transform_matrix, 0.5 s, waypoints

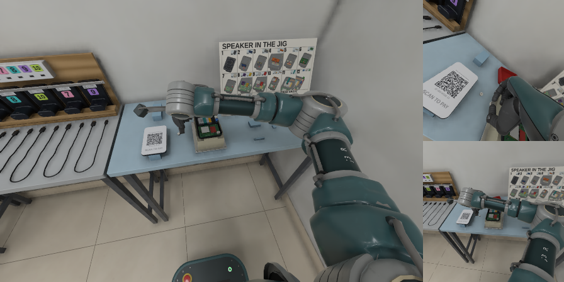R 553 22 80, 1 1 -100, 100 6 1, 1, tips 18 34 107, 19 56 108, 7 43 68, -10 41 61, -22 40 55. Base. Camera 130 -15 497, 63 -11 -77, -18 -98 0
matrix: -0.063 0.998 0.011 0.553 0.998 0.063 0.005 0.022 0.004 0.012 -1.000 0.080; gripper: 0.001; thumb: 0.018 0.034 0.107; index: 0.019 0.056 0.108; middle: 0.007 0.043 0.068; ring: -0.010 0.041 0.061; little: -0.022 0.040 0.055
base: 0.000 0.000 0.000

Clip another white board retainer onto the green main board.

matrix: -0.063 0.998 0.008 0.556 0.998 0.063 0.004 -0.090 0.004 0.008 -1.000 0.093; gripper: 0.000; thumb: 0.018 0.036 0.105; index: 0.019 0.054 0.106; middle: 0.006 0.043 0.068; little: -0.021 0.040 0.055
